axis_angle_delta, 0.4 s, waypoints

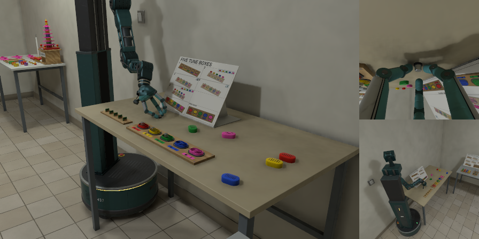R 450 -368 24, 62 -10 -78, 56 75 35, 30, tips 0 -25 153, 17 10 155, -22 13 153. Base. Camera 970 -1752 495, -28 91 -32, 96 29 0

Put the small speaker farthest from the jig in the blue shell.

position: 0.0 0.0 0.8; gripper: 5.6; thumb: 0.0 -1.2 -1.0; index: 1.5 0.8 -1.4; middle: -0.9 0.5 -1.2
base: 0.0 0.0 0.0
